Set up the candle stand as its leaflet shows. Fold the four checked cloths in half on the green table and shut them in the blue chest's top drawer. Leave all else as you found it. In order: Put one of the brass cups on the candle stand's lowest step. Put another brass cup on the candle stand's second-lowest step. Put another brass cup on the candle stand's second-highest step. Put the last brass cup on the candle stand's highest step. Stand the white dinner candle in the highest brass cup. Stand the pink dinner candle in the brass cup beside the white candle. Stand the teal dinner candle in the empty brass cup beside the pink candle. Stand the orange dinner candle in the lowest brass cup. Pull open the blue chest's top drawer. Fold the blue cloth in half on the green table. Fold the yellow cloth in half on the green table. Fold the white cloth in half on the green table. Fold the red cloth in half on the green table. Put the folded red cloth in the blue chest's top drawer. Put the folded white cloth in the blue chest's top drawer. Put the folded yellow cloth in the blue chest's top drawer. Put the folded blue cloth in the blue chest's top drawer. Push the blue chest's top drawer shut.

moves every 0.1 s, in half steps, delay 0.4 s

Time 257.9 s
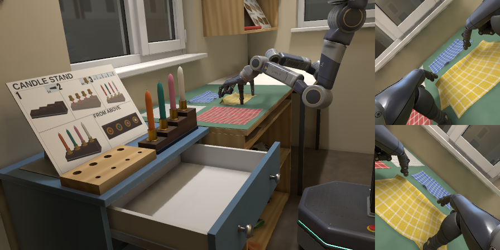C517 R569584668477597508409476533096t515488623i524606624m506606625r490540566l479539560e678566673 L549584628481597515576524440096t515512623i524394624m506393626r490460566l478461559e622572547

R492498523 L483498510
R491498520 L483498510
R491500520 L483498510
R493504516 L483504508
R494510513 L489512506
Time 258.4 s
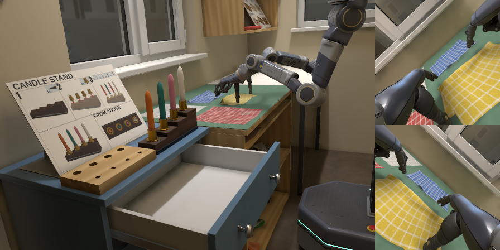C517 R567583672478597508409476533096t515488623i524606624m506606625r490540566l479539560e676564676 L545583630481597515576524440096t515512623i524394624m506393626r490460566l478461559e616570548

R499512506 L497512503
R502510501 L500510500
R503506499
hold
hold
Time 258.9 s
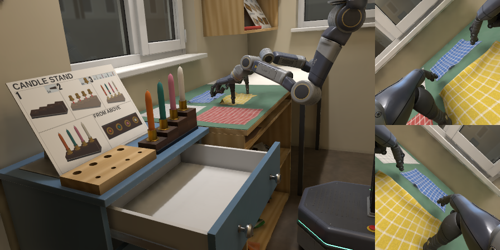C517 R564584678477597508409476533096t515488623i524606624m506606625r490540566l479539560e675563678 L539584633481597515576524440096t515512623i524394624m506393626r490460566l478461559e612568550

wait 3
R502500496 L503502497
R503500493502500501500 L506502496t501500500
R507500488 L512502492
R510500482e504502500 L517502490
R510500482t502498499 L519502491t501503499
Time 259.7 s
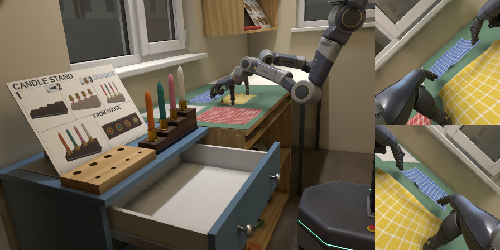C517 R564585678478597508409476533096t515488623i524606624m506606625r490540566l479539560e675563677 L539586633481597515576524440096t515512623i524394624m506393626r490460566l478461559e612568550

R510500482 L519502491
R510500482 L519502491t501504499
R511500481t502498499 L519502491t501505498
R509500480 L517502490
R508500482t502500500 L517502490
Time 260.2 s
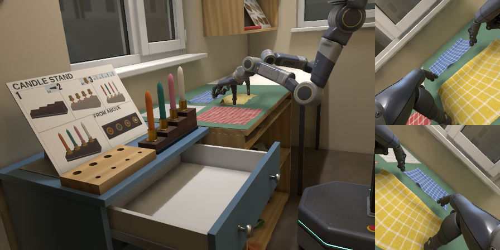C517 R566585675477597508409476533096t514489623i524606624m506606625r490540566l479539560e676564677 L542585632481597515576524440096t515509624i524394624m506393626r490460566l478461559e615569549

R510500482t502502501 L517500490t501503499
R510500482t502503501 L517500490t500503499
R508500486t502504501 L512500492t500503499
R504500491t502502500 L509500495
R502500496
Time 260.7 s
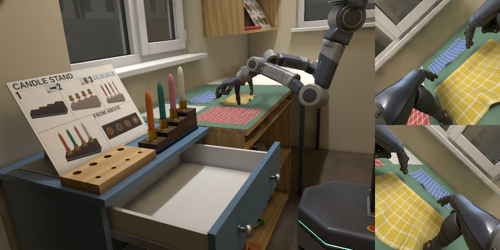C517 R568585670478597508409476533096t515488622i524606624m506606625r490540566l479539560e677565674 L546586629481597515576524440096t516512622i524394624m506393626r490460566l478461559e620571548

Rt502500500
Rt502501501
hold
Lt500502500
Rt502500500
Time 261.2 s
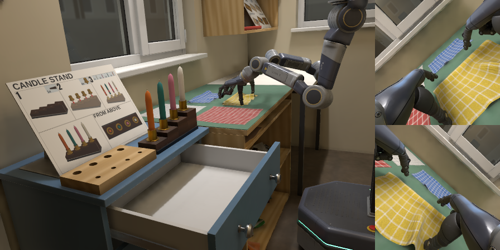C517 R570585668478597508409476533096t516492623i524606624m506606625r490540566l479539560e678566673 L549586628481597515576524440096t515513622i524394624m506393626r490460566l478461559e623572547

hold
Lt500501500
hold
hold
hold
Lt500500499
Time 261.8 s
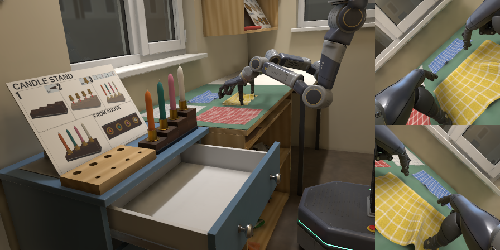C517 R570585668478597508409476533096t516492624i524606624m506606625r490540566l479539560e678566673 L549586628481597515576524440096t515513623i524394624m506393626r490460566l478461559e623572547

Lt500499500
Rt501500500
hold
Lt500498501
L501496498
L502490501t500498501
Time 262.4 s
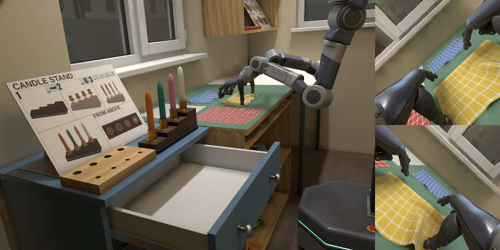C517 R570585668478597508409476533096t516492623i524606624m506606625r490540566l479539560e678566673 L549586628481597514576524440096t515514622i524394624m506393626r490460566l478461559e623572547

L503484503
Rt500500499 L506482507
L510488511
L513496515
L514498517
L513500519
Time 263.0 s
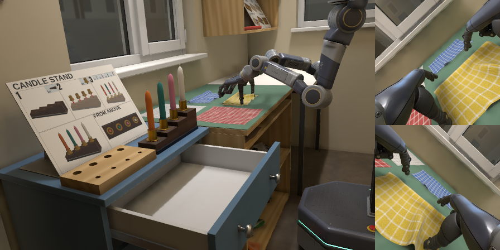C517 R570585668478597508409476533096t516492623i524606624m506606625r490540566l479539560e678566673 L549584628481597515576524440096t515512623i524394624m506393626r490460566l478461559e622572547

L511506514
L509512510t500501500
L505512504
L502510501
L503506499
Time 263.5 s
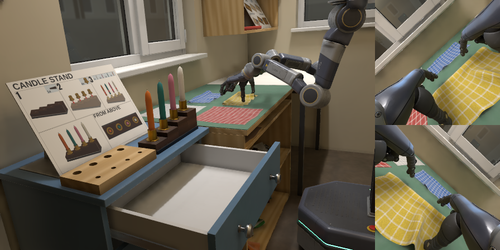C517 R570585668478597508409476533096t516492622i524606624m506606625r490540566l479539560e678566673 L552583632481597515576524440096t515512623i524394624m506393626r490460566l478461559e621571549

hold
L499502497
L495500496
L492500494
L488502493t499499500
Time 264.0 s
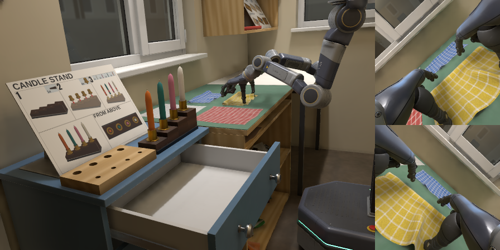C517 R570585668477597508409476533096t516492622i524606624m506606625r490540566l479539560e678566673 L553585634481597515576524440096t515513623i524394624m506393626r490460566l478461559e622572549

L486500492e490496493
L487500490
L486500492t498498501
L488500493
L492500494
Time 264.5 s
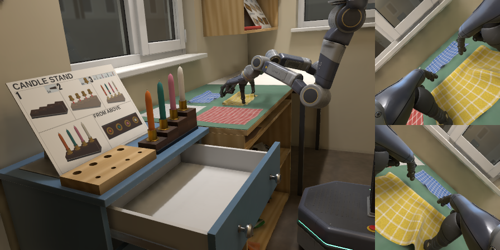C517 R570585668477597508409476533096t516492622i524606624m506606625r490540566l479539560e678566673 L551585633481597515576524440096t516514622i524394624m506393626r490460566l478461559e621572549

L493500495t498498500
hold
hold
Lt498498500
hold
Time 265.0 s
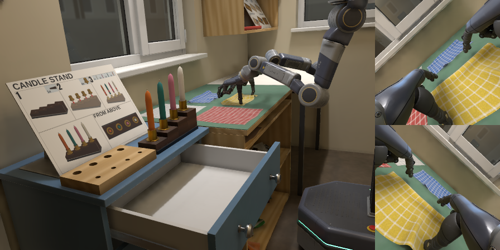C517 R570585668477597508409476533096t516492622i524606624m506606625r490540566l479539560e678566673 L548585631481597515577524440096t516513623i524394624m506393626r490460566l478461559e619571548

Lt499499500
Lt499502499
Lt499504498
Lt499504498
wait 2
Lt500501500
Lt501501500
Lt501499502
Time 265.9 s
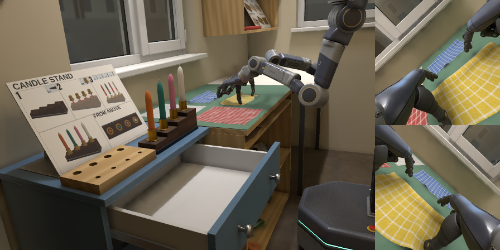C517 R570585668478597508409476533096t516492622i524606624m506606625r490540566l479539560e678566673 L547585631481597515576524440096t514514621i524394624m506393626r490460566l478461559e619571548

Rt499500500 Lt502498501
Lt502497501
hold
Lt501499500
Lt501502499
Lt500502499
hold
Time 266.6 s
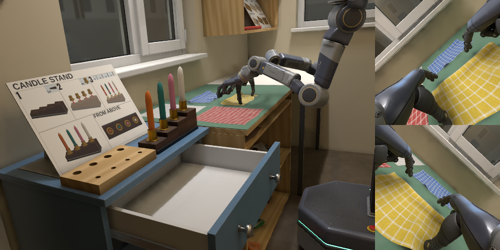C517 R570585668477597508409476533096t515492622i524606624m506606625r490540566l479539560e678566673 L547585631481597515576524440096t515514621i524394624m506393626r490460566l478461559e619571548

hold
hold
hold
Rt500500501
hold
hold
Rt500500499
Rt500500499
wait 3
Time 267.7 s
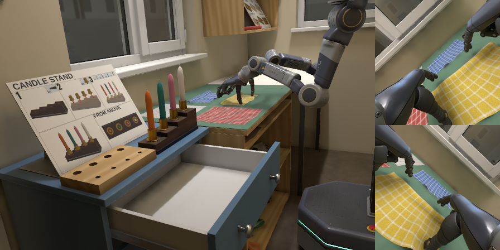C517 R570585668478597508409476533096t516492623i524606624m506606625r490540566l479539560e678566673 L547585631481597515576524440096t515515621i524394624m506393626r490460566l478461559e619571548

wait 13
Rt501500500
hold
Lt499500500
hold
hold
hold
hold
hold
hold
hold
Lt500501500
hold
hold
hold
Lt501500500
hold
hold
hold
hold
hold
hold
hold
hold
hold
R501494498t500506503i500495501m500498500 L503494499t500493502i500503501m500503500
R501486498t499519503i500486501m500489500 L503486499t500483503i500511501m500511500
R501474503500500500500t499517502i500486501m500488500 L497474501t500483503i500512501m500511500
R499466508498502495500t499510500i500489500m500488500 L491468500497500497500t500488502i500510500m500511500
R490468518493504486500t500505499i500489500m500488500 L479470502490502487500t500493501i500510500m500511500
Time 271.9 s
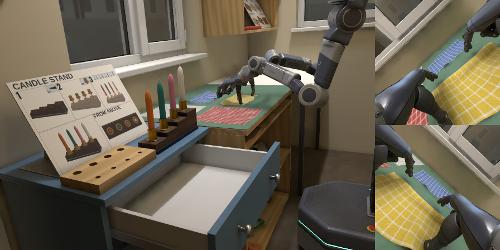C517 R570585668477597508409476533096t516492622i524606624m506606625r490540566l479539560e678566673 L547585631481597515576524440096t515516621i524394624m506393626r490460566l478461559e619571548

R482474527492504479500t500506499i500489500m500488500 L468474503485504480500t500499498i500510499m500511499
R481480529491504476500t500508500i500489500m500488500 L466476503485504480500t500498498i500510499m500512499
R485482524492504479500t500502500i500495500m500489500 L471480502486504483500t500491499i500511500m500512500
R491484516494502484500t500502500i500495500m500495500 L480484500490504489500t500489500i500505500m500505500
R496488509497502492500t500503500m500497500 L491490500494502493500t500489500i500505500m500504500
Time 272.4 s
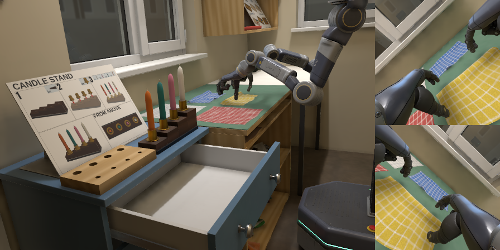C517 R569579670483598506408481535063t515510625i524586626m506590625r490540566l479539560e673563677 L545579631485598512577519439070t515495626i524411626m506410626r490460566l478461559e612567550

R499494502499500497500 L497494501t500494500i500504500m500504500
Rt500504499i500497499m500496499 Lt500499500i500502500m500502500
R502500501500500500500t500501500i500500499m500499500 L501498498500500500500t500496500i500502500m500502500
Ri500501500 Lt501485497i499506499m500507498r500499498l501500498
Lt500499500i500499500m500499500r500499500l501500500
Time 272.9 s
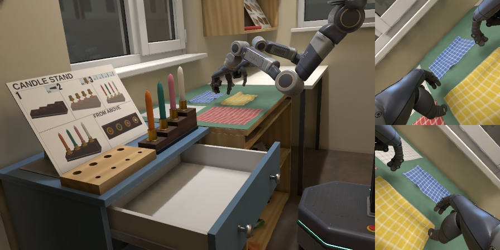C517 R565575675499600500408499538044t515517625i524575626m506576625r490540566l479539560e661553682 L539575631499600500576501435046t515485624i524424625m506423625r490460566l478461559e597558555

R503498499 Lr500500501
B501503500
B504511501
B508523503
B511535504
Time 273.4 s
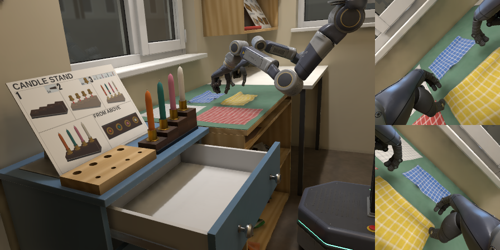C517 R565575675500600500407500538040t515519625i524574625m506574625r490540566l479539560e661553682 L538575631500600500576500435029t516474623i523430625m506430624r490459565l479460558e597557555

B514545505
B517552506
B519557507
B519559507
B519558507
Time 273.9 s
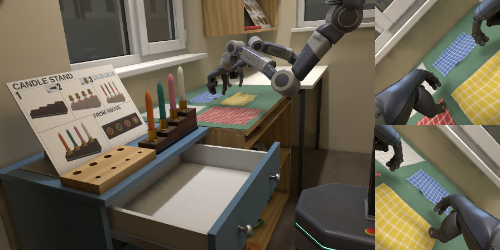C517 R558575668500600499407500537041t515519625i524574625m506574625r490540566l479539560e653553675 L531575624500600500577500436040t515481624i524426625m506425625r490460566l479461559e590557548

B518555507
B516550506
B514542505
B511532504
B507521502
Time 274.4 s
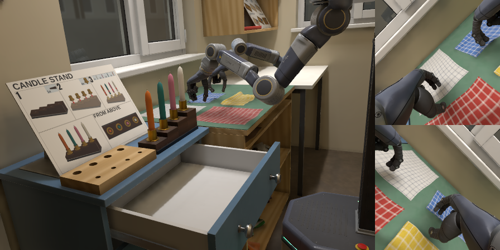C517 R534575644500600500406500535041t515519625i524574625m506574625r490540566l479539560e627553652 L509575600500600500578500438040t515481624i524426625m506425625r490460566l479461559e568557523

B503509501
hold
hold
hold
hold
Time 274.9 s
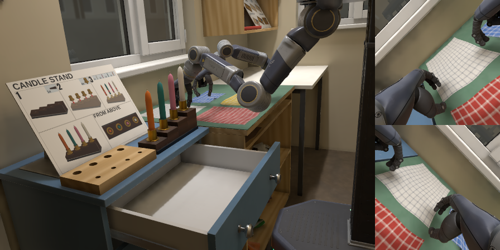C517 R514575623500600500406500533041t515519625i524574625m506574625r490540566l479539560e610553635 L490575578500600500579500439040t515481624i524426625m506425625r490460566l479461559e553557506

hold
hold
hold
R498500504 L497500503
R491502505 L490502507
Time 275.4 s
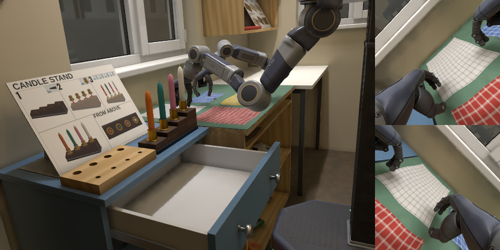C517 R515575624500600500406500533041t515519625i524574625m506574625r490540566l479539560e610553635 L490575579500600500579500439040t515481624i524426625m506425625r490460566l479461559e552557505

R480506511 L480506511
R471508516 L469508515
R463510519 L461510520
R460512522 L456510525
R456512525 L455510524
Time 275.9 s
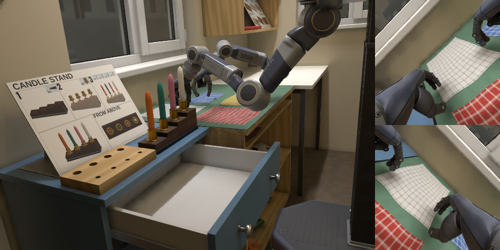C517 R513575624500600500406500533041t515519625i524574625m506574625r490540566l479539560e609553635 L489575579500600500579500439040t515481624i524426625m506425625r490460566l479461559e552557506

R456512525 L456512525
R459512524501502503500 L456512525
R462514523 L457514523
R471522516 L466522518501502503500
R480526511 L479528513
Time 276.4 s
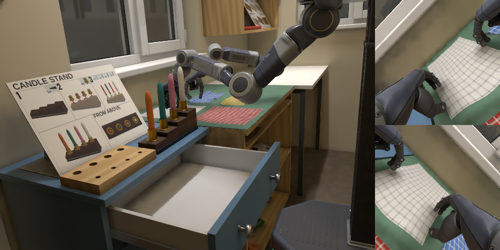C517 R504578629500600500406500533041t515519625i524574625m506574625r490540566l479539560e603548634 L479578584500600500579500439040t515481624i524426625m506425625r490460566l479461559e546550512

R490522507 L489522506500500500500
R497512503 L497512503
R500506500 L500506500
R503500499500500500500
hold
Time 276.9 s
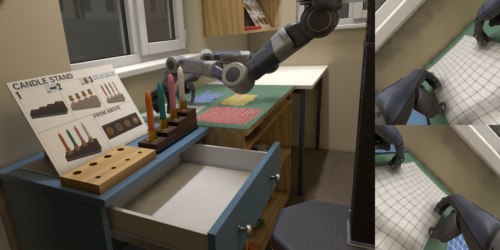C517 R493585635500600500406500534041t515519625i524574625m506574625r490540566l479539560e596543632 L467585591500600500579500438040t515481624i524426625m506425625r490460566l479461559e542543519

hold
R502500496 L503500497501500503500
R502504495 L502502496
R502506495 L502506496
R502506496 L501504498502500501500
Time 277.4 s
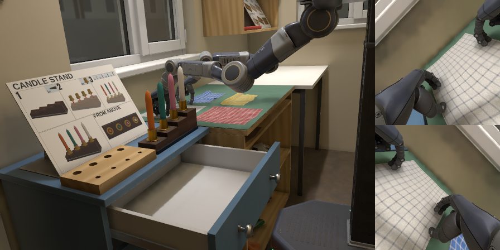C517 R492586636500600500406500534041t515519625i524574625m506574625r490540566l479539560e596543631 L466587591500600500579500438040t515481624i524426625m506425625r490460566l479461559e542542520

R503506497 L503506499
R503504499 L503504499
R503504499 L503502499
hold
hold
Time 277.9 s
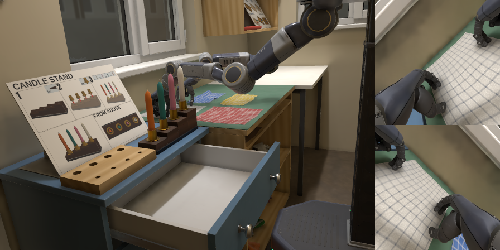C517 R492588635500600500406500534041t515519625i524574625m506574625r490540566l479539560e596543631 L466588591499600501579501438040t515481624i524426625m506425625r490460566l479461559e543544520

R502504501 L500502500
R499504502m501500500 L497502501
R494504504t500501500 L494502504
R491504505 L491502505t500499500
R490504507t500503499m500501500 L491502505
R490504507501500503500t500505499 L491502505t500496500
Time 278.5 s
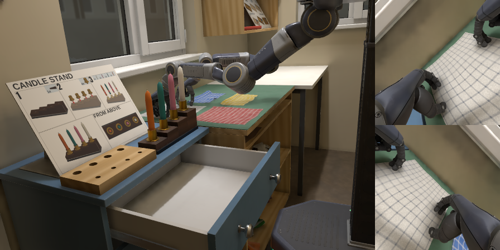C517 R492588635500600500406500534041t515519625i524574625m506574625r490540566l479539560e596543631 L466588591499600501579501438040t515481624i524426625m506425625r490460566l479461559e543543520

R490502507t500507499 L489502506t500494500
R490502507i500498500m500499500 L489502506t500493499i500501500m500501500r500500499
R490502507t500509499i499496499m500496499r500501498l500500498 L490502507t500489498i500503499m500503499r500500497l500500498
R490502507t501512499i499495499m499494499r500500497 L490502507t500488498i499504499m500504499
R491502505t500510499r500500497l501500497 L492502503t500499500i500499500m500499500r500500501l500500501
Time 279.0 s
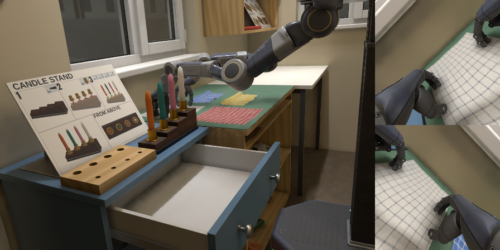C517 R490588636499600500406500534045t515515624i524574625m507574625r490540566l479539560e593541630 L464588592499600501579501438044t515485625i524426625m506425625r490460566l479461559e541541522

R496502505t500499500i501504501m500504501r500500502l500500501 L495502502t500503501i500497501
R499502502r500500502
Rt499495501l500500502 Lt499502501
Ri500501500r500500501
Rt499496501 Lt499501500
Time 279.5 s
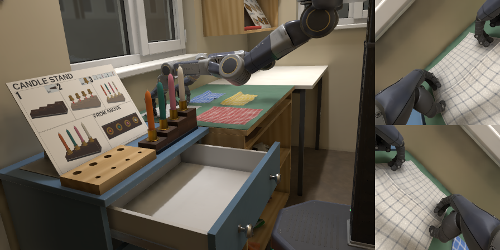C517 R487588637499600500406499534031t515523624i523570624m506569624r490540563l479539557e591538629 L461588594499600501579501439034t516478624i523429624m506428624r490460564l479461558e540537526

Rt499503500i500495500m500496500 Lt499495500i500504500m500503501
R504502500t499505500m500495500 L501502498t499494500i500505500m500504501
Ri500495500m500495500 Li500505500m500505500
Rt499505500i500495500m500495500 L497502501t499493499i500505500m500506500
Rt499505500i500495500m500495500 Lt500497499i500505500m500506500
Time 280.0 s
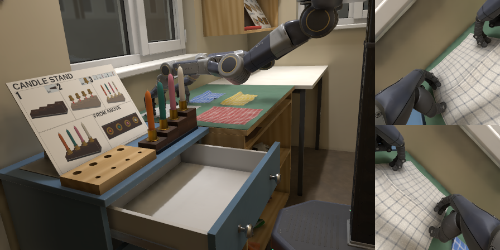C517 R486588638499600500406499534039t516521624i524574625m506574625r491540566l479539559e591538629 L460588594499600501579501438040t515481625i524426625m506426625r490460566l479461560e540536526

Rt499506500i500495500m500495500 L497502501t500498499i500505500m500505500
Rt500503499i500494500m500495500 L497502501i500505500m500506500
Ri500494500m500495500 L497502501t500499500i500505500m500506500
Ri500494500m500495500 L497502501i500505500m500506500
R500504500i500494500m500495500 Li500505500m500506500
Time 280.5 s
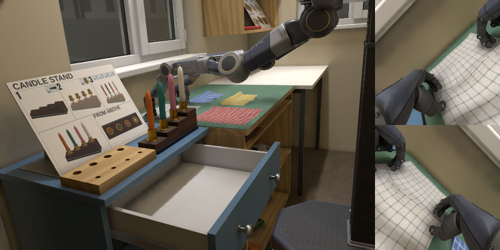C517 R487588638499600500406499534027t515523625i524565626m506565625r491540566l479539559e591538629 L459588594499600501579501438029t515478625i524434625m506434626r490460566l479461560e540535527

Rt499502500i500494500m500495500 Li500505500m500506500
Ri500494500m500495500 Li500506500m500506500
Ri500493500m500494500 L503504499i500506500m500507499
Ri499493499m500494500 Li500506500m500507499
Rm500494499 Li500506499m500507499
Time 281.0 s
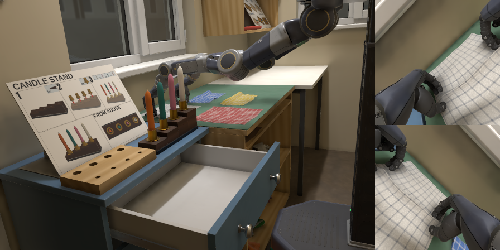C517 R486588638499600500406499534020t516523625i524557626m506558625r491540566l479539559e591538628 L458588595499600501579501438024t515480625i524442626m506442626r490460566l479461560e539533529

Rt500509499i499497499m500497498 Lt500491499i499504499m500503499
Rt501521495i498493497m499492495r499500498l500500498 Lt501478495i497508497m499508495r500500498l500500498
Rt503532489i496488494m498489493r500500497 Lt503468490i496512494m498514491r500500497
R502504501t503530488i495488494m498488494r500500497l501500497 Lt503469488i496513493m498513492r500500497l501500497
Rr500500497 Lt503473489r500500497
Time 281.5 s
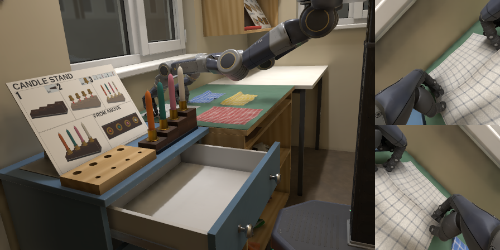C517 R486588638499600500406499534010t515524625i523547624m506549625r491540566l479539559e590538628 L458588595499600501579502438014t515479625i524451625m506450626r490460566l479461560e539533529

Rt503529488m497489494r500500497l501501498 Lm498511494r500500497l501500498
Rt503530487m497488493r500500497l500500498 Lt503473489i495514493m498512493r500500497l500500498
Rt503531487r500500497l500500498 Lr500500497l500500498
Rl500500498 Lt503472489m498512493r500500497l500500498
Rr500501498l500501498 Lr500499497l500499498
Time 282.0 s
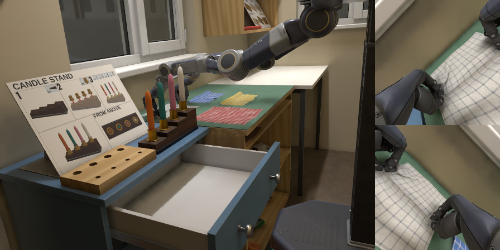C517 R486588638499600500406499534000t515532624i524544624m507545623r490540562l479539556e590538628 L458589595499600501579501438000t516467623i523454624m506455623r490460562l479460556e540533529

Rl500501498 Ll500499498
R504500500r500501498 L503500497
R504498500r499501499l500501499 L503496497r499499499l500499499
R503496499t503530487r499501499 L503494497l500499499
R503492499r500502499l500501499 L503492497t503472488r500499499
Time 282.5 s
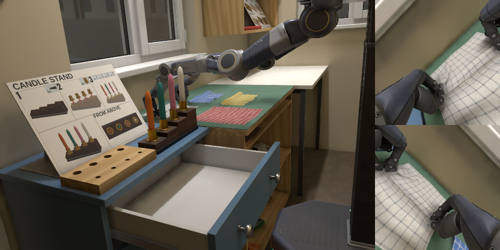C517 R486588638499600500406499534000t516534624i524544624m506544623r490540558l479540553e591538628 L458588595499600501579501438000t516466623i523453625m506455624r490459558l479460553e540533529

R504490500 L503490497r500498499
R504488500r500501499 L505488498
R504486500 L506486496
R503482499 L509482495
R503480499 L510478493
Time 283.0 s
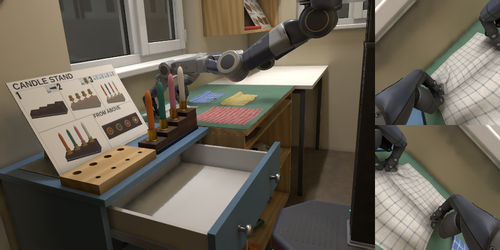C517 R486587638499600500406499534000t516534624i525544624m506544623r490542556l478542551e591538629 L458588595499600501579501439000t516466623i523453625m506455624r490458556l478458551e540534528

R504478500 L510480493
R504478500e497488507 L509480495
R504478500 L507478494
R504480500 L507478494
R505482498i494489494 L509482495
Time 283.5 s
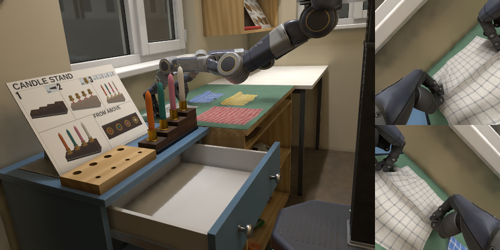C517 R487583638499600500406499534000t516534624i525544624m506544623r490543556l478542551e591537629 L460583594499600501579502439000t516466623i523453625m506455624r490457556l478458551e539535526

R503488499 L506490496
hold
hold
Ri495487493 L503498499
hold
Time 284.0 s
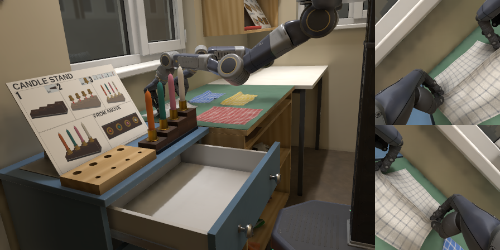C517 R487578638499600500406499534000t515534624i524545624m506544623r490543556l478542551e591536631 L461578593499600501579502439000t516466623i523453625m506455624r490457556l478458551e539536524

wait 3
R504498500
R505494498 L503494497
R505488498 L506486496
R507478499 L509478495
R508466497 L509468495
R511460496 L511460494e491490490
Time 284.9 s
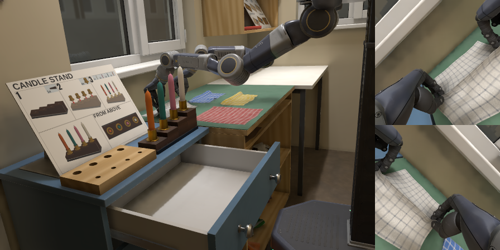C517 R487578638499600500406499534000t515535623i523546624m506544623r490543556l478542551e591536631 L461578593499600501579501438000t516466623i523453625m506455624r490457556l478458551e539536523

R511456494 L515456491
R517456492 L517458490
R519458491 L521460487
R525462489 L526462485
R529466484 L529466484
